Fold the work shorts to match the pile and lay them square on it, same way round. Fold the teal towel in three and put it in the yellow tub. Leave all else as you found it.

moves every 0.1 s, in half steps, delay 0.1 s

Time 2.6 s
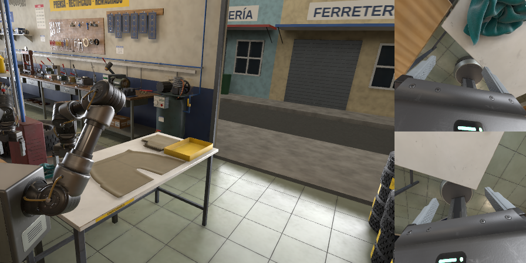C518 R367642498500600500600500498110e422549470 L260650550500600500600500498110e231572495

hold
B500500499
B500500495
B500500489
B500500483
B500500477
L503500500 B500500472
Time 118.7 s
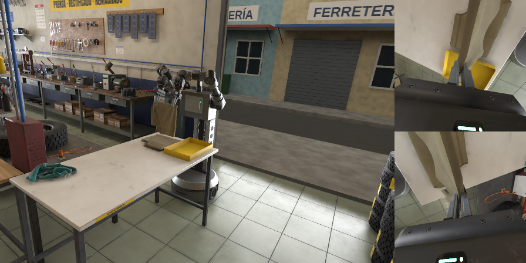C518 R412613781481593468452463421006e411545864 L452613757480593468548538579007e527548790

hold
hold
hold
hold
hold
hold
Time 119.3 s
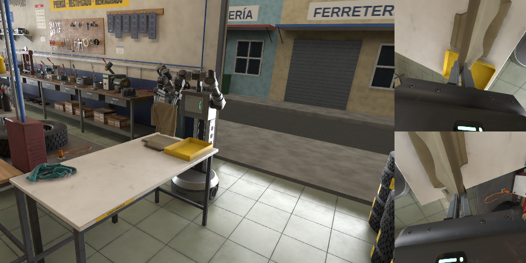C518 R412613781481593468452463421006e411545864 L452613757480593468548538579007e527548790

hold
R494500491499500502500 L494498491497500500500
R487500478495500504500 L488500479495500504500
R478502463492500504500 L478502463492500504500
R472502454491500506500 L472504454491500506500
R468504449490500507500 L468502449490500507500
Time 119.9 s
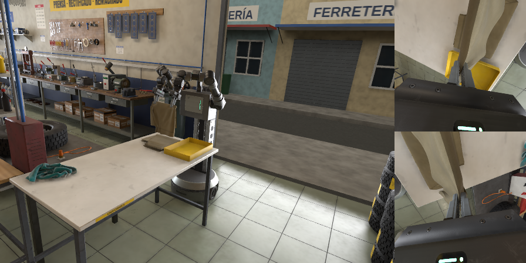C518 R409613775479591464453458422006e411547862 L448613751478591464547542578007e524550790

R467504448490500507500 L470504450490500507500
R468504449488500506500 L472504451488500506500
R470506450490500507500 L472504451488500506500
R469506452490500507500 L470506450488500506500
R470506450490498507500 L470506450488500506500
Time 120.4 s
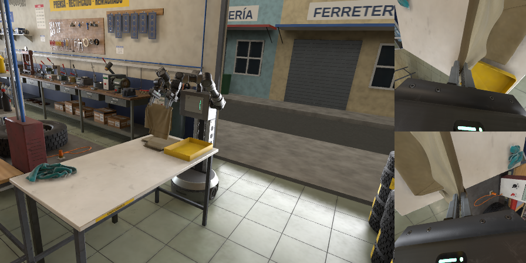C518 R402615763474587457455450426006e412553855 L441614739474586457544550574007e518555788

R470506450488498506500 L472508451490500507500
R470510450491500506500 L472510451491498506500
R470512453491500506500 L470512453491500506500
R472514451491500506500 L470512453491500506500
R470514453491500506500e498544466 L473514452491500506500
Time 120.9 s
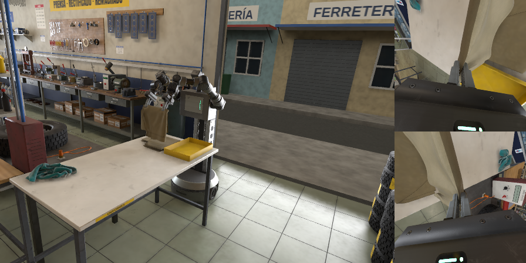C518 R395617751471582451458443429006e413560848 L435617727471582451542557570007e512562786

R472516451491500506500e499550464 L472514454491500506500
R472518451491500506500e502550464 L472518454491500506500
R473520452491500506500e508548466 L473518452491500506500
R475518456492500504490e510548467 L474518458492500504500
R478518463494500505500 L479516462492498504500
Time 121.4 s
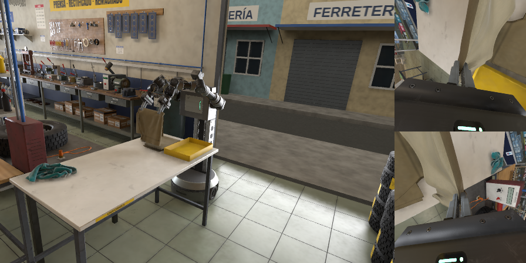C518 R388622739468578445461437433006e414572840 L428622716468578446540563567007e504571785

R482512471495500504500 L482512471
R486508479495500504500 L487508478495500504500
R492502487 L491504488
hold
hold
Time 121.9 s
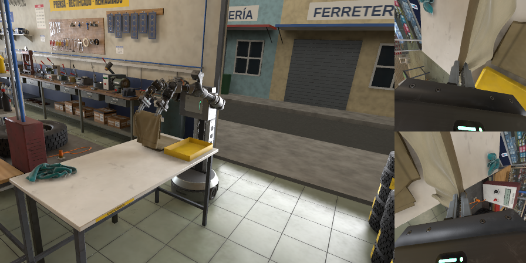C518 R385624734467575443462434435006e416577836 L425624711467576444538565565007e500576786

L502496501
hold
hold
hold
hold
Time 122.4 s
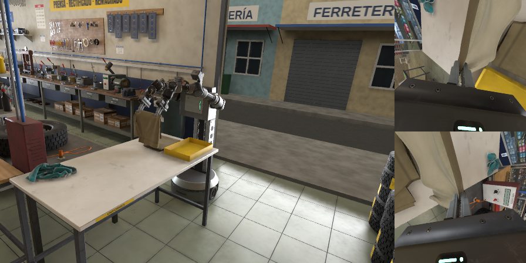C518 R385624734467575443462434435006e416577836 L425624711467576443538566565007e500576785

R500498503
hold
hold
hold
hold
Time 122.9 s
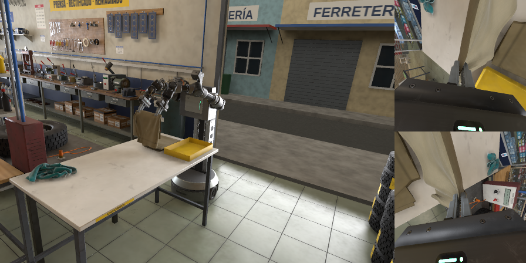C518 R385624735467575443462434435006e416577836 L425624711467575443538566565007e500576785

hold
hold
hold
hold
hold
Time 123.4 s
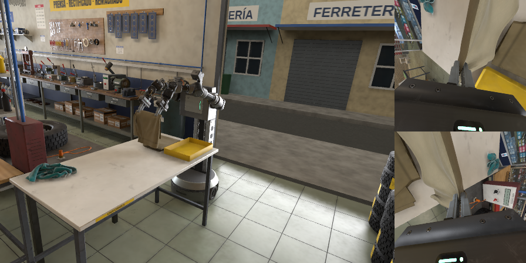C518 R385624735467575443462434435006e416577836 L425624711467576443538566565007e500576785

hold
hold
hold
hold
hold
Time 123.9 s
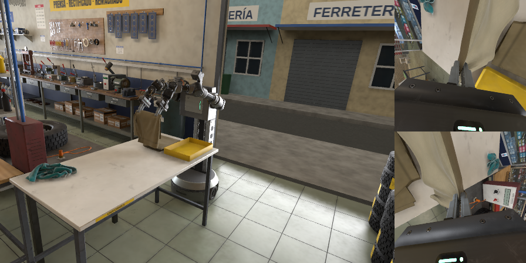C518 R385624735467575443462434435006e416577836 L425624711467576443538566565007e500576785

hold
hold
hold
hold
hold
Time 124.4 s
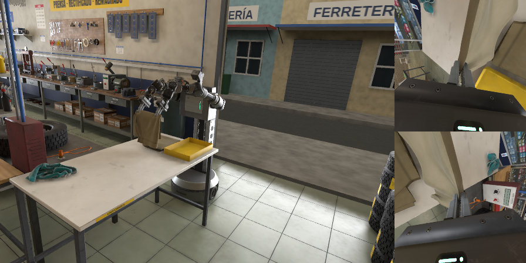C518 R385624735467575443462434435006e416577836 L425624711467576443538566565007e500576785

R504506508 L504506508e510500490
R508516516 L510514517e523496480
R515526526 L518526526e539488472
R520532533 L520530533
R524536535 L522536534
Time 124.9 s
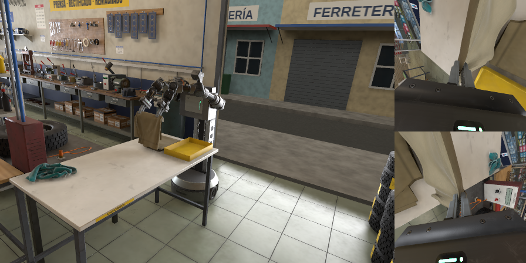C518 R387629738467575443462434435006e410574840 L428629715467575443538566565007e506574781

R524538535 L521538536499500502500
R522538534 L520540533
R520540533499500502500 L520540533
R519542532 L520542533497500500500
R519542532 L519542534
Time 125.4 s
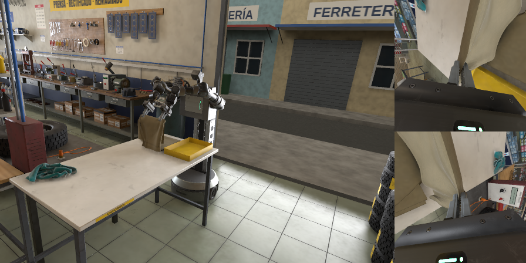C518 R392638746466575443462433436006e402574845 L432638723466575443538567564007e514574776

R518542533 L520542533
R520542533497500500500 L519542532
R520542533 L520542533499500502500
R520542533497500500500 L520542533e512506491
R520540533499500502500 L520540533497500500500
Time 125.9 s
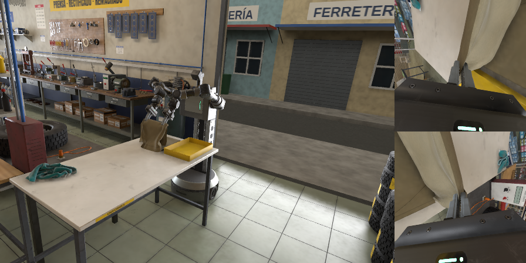C518 R397648754466574441463432437006e396576847 L437648731466574442537568564007e518576773

R519540534499500502500 L520538533497500500500
R521540536499500502500 L521540536
R521540536497500500500e492508501 L522538534498500503500
R522540534496500502500 L520540533
R520540533 L520540533496500502500
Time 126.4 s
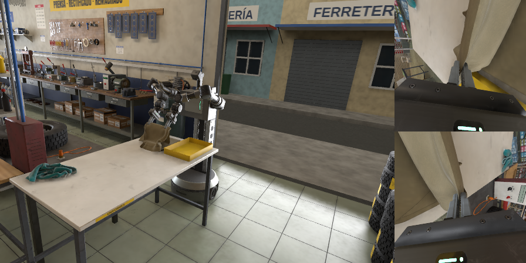C518 R402658762465572440463431438005e394578848 L442658739465572440536569562007e519579771

R520540533498500503500 L519540534
R519540534 L519540534496500502500
R519540534496500502500 L519540534496500502500
R519540534496500502500 L519540534496500502500e483514502
R519540534496500502500 L520538533496500502500e482514504
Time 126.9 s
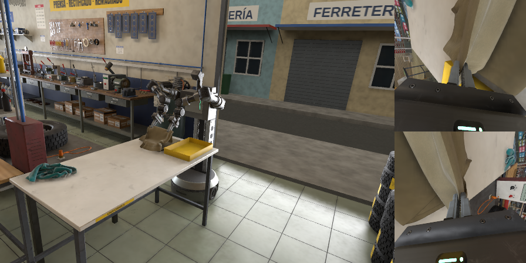C518 R406667770464570438465429440005e393583846 L446667747464570438535571560007e517583770

R520540533496500502500 L520540533496500502500e479518504
R520540533496500502500 L519542534496500502500e478524503
R520540533495500504500 L519542534496500502500e474524505
R519540534 L520540533495500504500e471526508
R519542534495500504500 L519540534495500504500
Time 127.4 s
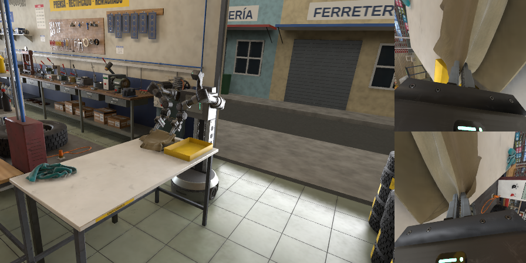C518 R411677778463567436466426442005e395588843 L451677755463567436534574558007e512588771

R521538536e526524475 L522538534494500501500
R522536534496500502500e533518472 L521534536494500501500
R524528535498502503500e533520472 L524530535496500502500
R522524534498502503500e535518474 L522524534
R517516530 L518518529e468508523
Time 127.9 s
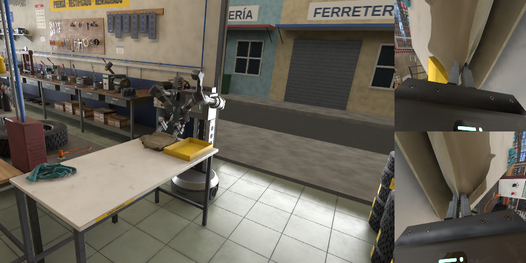C518 R416684786462564434468423445006e402593837 L456684763461564434532577555007e504593775

R512512521500500500500 L512512521e468500526
R505506514 L508506513e477496520
hold
hold
hold
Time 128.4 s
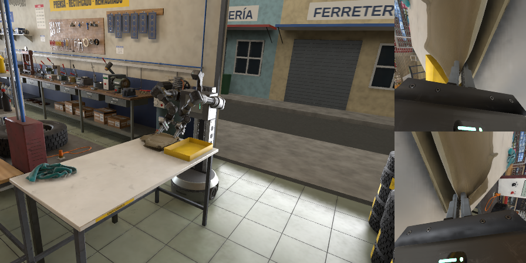C518 R417685789461563433468422445006e405594835 L457685766461564433532577555007e499593778

R500504503
hold
R499504502503500500510 L498502499501500498509
R499500502 L498500499
R497498500 L498496499
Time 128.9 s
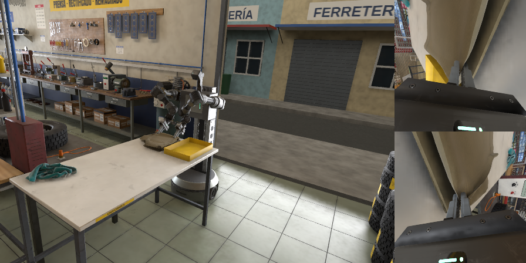C518 R417685789461563433468423445008e405594835 L457685766461564434532577555011e500592778

R498494499 L497494498
R496490495501502498513 L496490495500500500513
R496484492502502497500 L496486492501500498500
R496484492505500496515 L498486493504500498515
R496482495508500496500 L496482495508500496500
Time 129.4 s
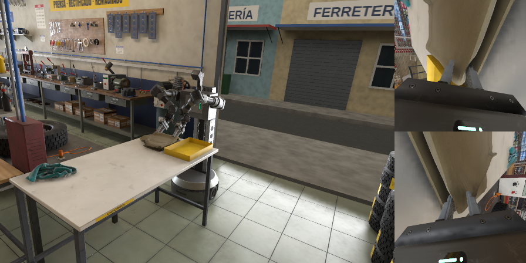C518 R417683788462565435467424444043e402591837 L456683765462565434533576556042e502590777

R502486504509500494507 L504486505510500493508
R512490517510500493500 L511490518513500492500
R520496530513500492500 L518494529513500492500
R522498537513500492500 L522498537513500492500
R522500537513500492500 L524500535513500492500
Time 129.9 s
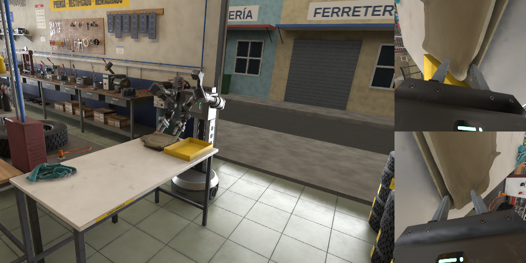C518 R419681792466573441463432437050e400587839 L459681769466573441537569563050e506586776

R520500533514500491500 L522502531514500491500
R518500526514500491500 L516500525514500491500
R511492518516500492500 L511492518514500491500
R508482513516500492500e486472522 L508482513516500492500
R506470509516500489500e483464530 L507470510517500490500
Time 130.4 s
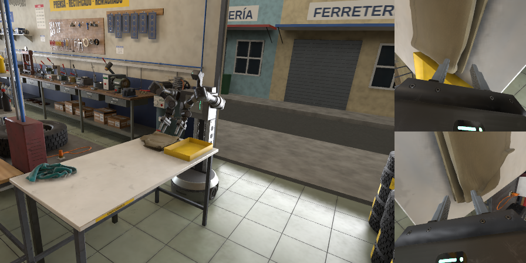C518 R423679798471582450459442430050e398583842 L463679775471582450541558570050e511582774

R507464508516500489500 L506464509517500490500
R505460506514500491500 L504460508514500491500e533460500
R504464505514500491500 L504464505513500492500
R500466503513500492500 L500466503512500494500
R498468499510500493500 L500468500510500493500
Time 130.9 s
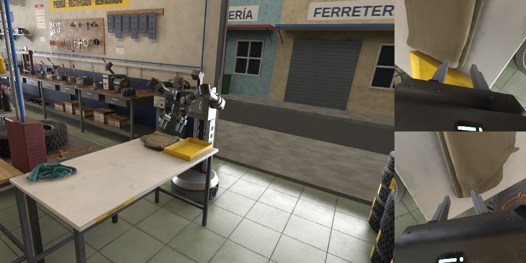C518 R424671800477589461455454423050e394576849 L464671776477589460545546577050e519574773

R498468496509500494500 L498468496510500493500
R498470496509500494500 L498468496509500494500
R498468493509500494500 L496470495509498494500
R496468492509500494500 L496470492509500494500
R494470491508500496500 L494470488509500494500
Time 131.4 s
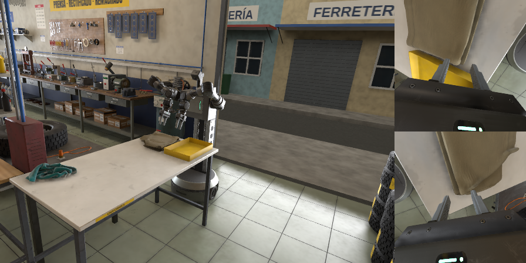C518 R423664798481593468453463420050e393571853 L463664775481593467547538580050e523570774

R491470488508500496500 L492468487509500494500
R492470487509500494500 L491470488509500494500
R489470484509500494500 L491470486508500496500
R489474484509500494500 L489474484508500496500
R491476486508500496500 L491476486508500496500
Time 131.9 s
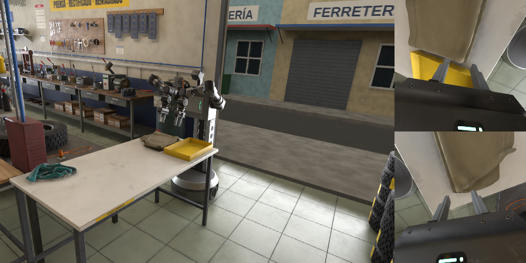C518 R421657795485596474452471418050e393569855 L461657772485595474548530582050e526568774

R492480487505500496500 L492480487
R494486491504500498500 L494484491504500498500
R496492495 L496492495
hold
hold
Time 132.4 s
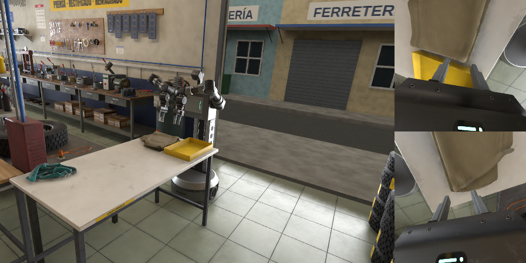C518 R420654793487597478451474417050e393568855 L460654770487596477549526583050e526567775

hold
L500500500
hold
hold
L500502500
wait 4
B500500503
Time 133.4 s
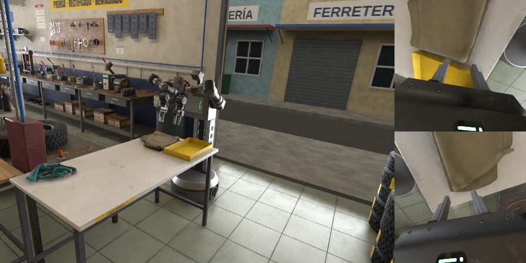C518 R420654793487597478451474417050e393568855 L460654770487596477549526583050e526567774

B500500510
B500500519
B500500528
R504500498 L504500498 B500500536
Le499492504 B500500544
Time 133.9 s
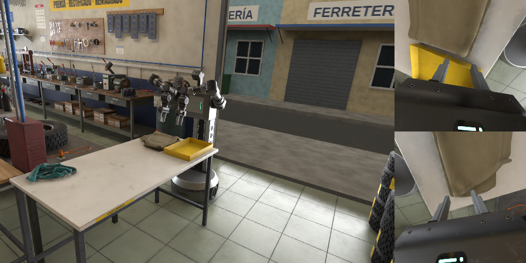C518 R428654787489597477457474413050e397568846 L469654766488596476542526587050e535567776

R503500500500498500500 B500500550
R501498498 B500500556
B500500562
L503500500 B500500567
R503500500 B500500572
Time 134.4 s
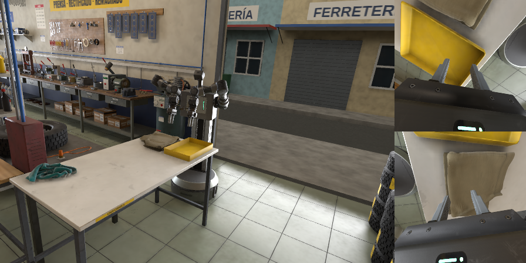C518 R452654772494597475477474406050e410568824 L497654760493596474524526593050e559566784

L503498500500498500500 B500500578
B500500581
B500500584
B500500586
B500500588
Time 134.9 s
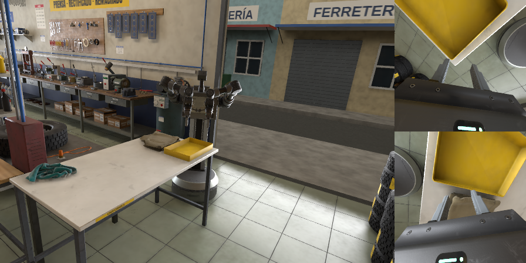C518 R492654760501597474505474404050e436568798 L538654762501596474495526596050e591566803

R502498501 L502500501 B500500588
B500500589
B500500589
B500500587
B500500584
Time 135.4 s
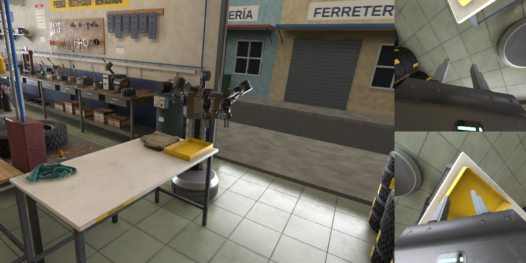C518 R536654761509597476534474410050e471568779 L579654777509596475465526590050e617566832

B500500581
B500500577
R497500500 B500500574
B500500569
B500500563
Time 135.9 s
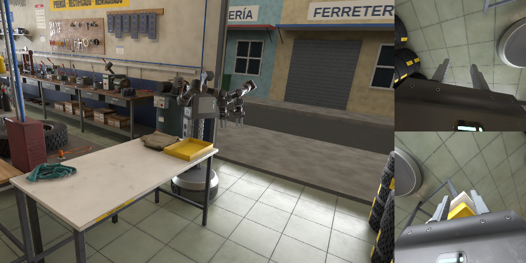C518 R572654773516597479557474422050e505568773 L609654800516596479442526577050e631566863

L497500500 B500500556
B500500550
L497500498 B500500543
R498500499 B500500535
B500500527
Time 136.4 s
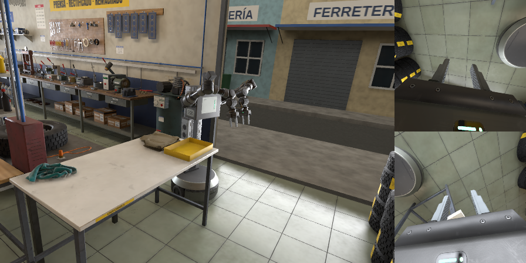C518 R593654785519597482570474433050e526568774 L625654818519596482430526566050e635566883

R497500498 B500500519
B500500512
L497498498500502500500 B501500504
B507500500
R498500499 B515500499
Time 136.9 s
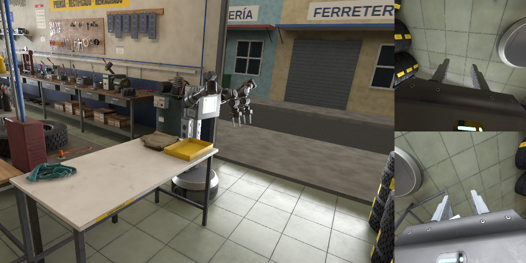C518 R597653788520597483572474436050e531568774 L628654822520596482428527564050e636566888

B525500500
B534500500
B544500501
B552500501
B557500501
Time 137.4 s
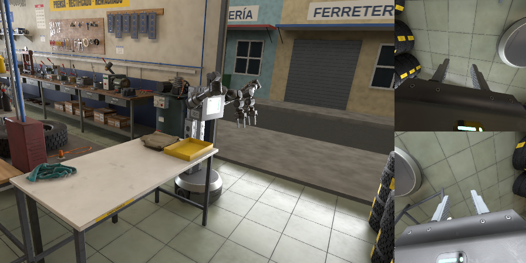C518 R611654775520597483572474436050e545568761 L641654809520596482428527564050e650566875

B563500501
B568500501
B572500501
B573500501
B574500501
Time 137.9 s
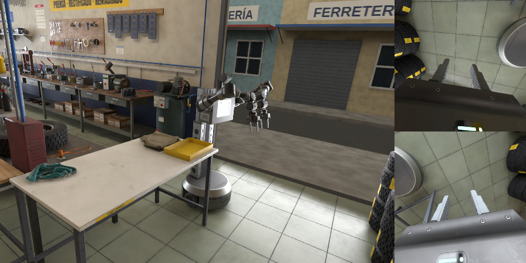C518 R637654751520597483573474436050e571568737 L667654786520596482428526564050e675566852

B574500501
B573500501
B568500501
B564500501
B559500501
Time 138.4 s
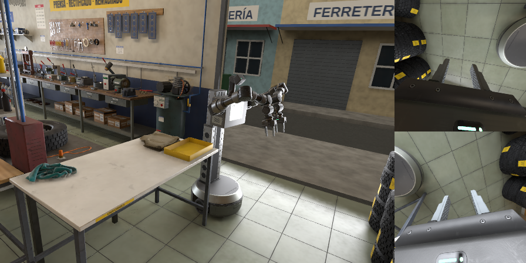C518 R664654727519597483573474437050e598568713 L695654762519597483428526564050e702566828

B553500501
B545500501
B536500500
B527500500
B518500500
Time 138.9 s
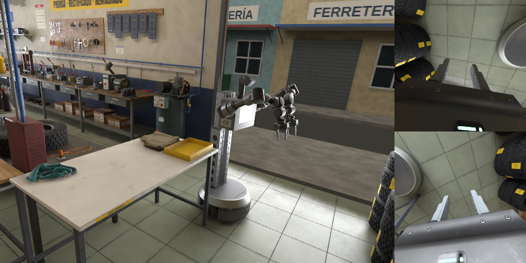C518 R680654712519597483573474437050e614568698 L711654747519597483427526564050e718566813

B509500500
B504500497
B506500491
B512500483
B518500475
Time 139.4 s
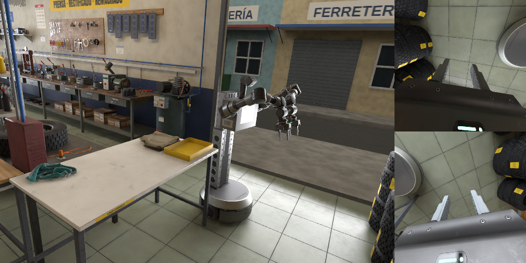C518 R681653709520596482572474435050e615568695 L712653743519596482429527565050e721566808

R502504494500502500500 B523499467
L501502496 B529499459
B534499453
L497500498 B539498447
R500500497 B543498439
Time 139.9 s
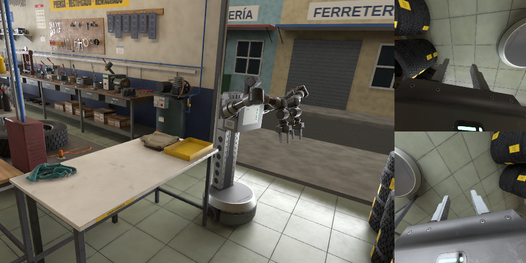C518 R673653686517596479560473425050e606568682 L709653714516596479439527575050e728566778

B547497435
B551497430
R497500498 B554496424
B556496421
L497500498 B558495419
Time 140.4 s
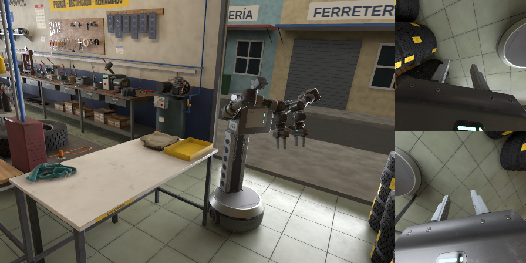C518 R653654650511596476539474412050e587568664 L695654668510596476461526588050e730566725

B561495416
B562495414
B564495413
B564494412
B564494411
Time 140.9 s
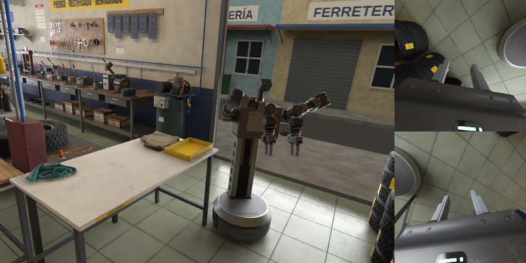C518 R618654615503596474510474404050e559568649 L664654620502596474490526596050e713566664

B563494414
B561495418
B559495419
B557495421
B554495425
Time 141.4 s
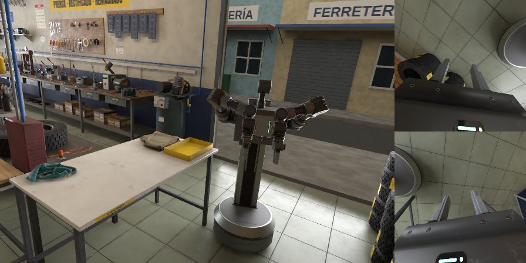C518 R574654594495596474481474405050e529568644 L619654584494597474519526595050e680566611

L499498502 B551496431
B548496436
R503498502500500500500 B544497441
B539497446
B534498454
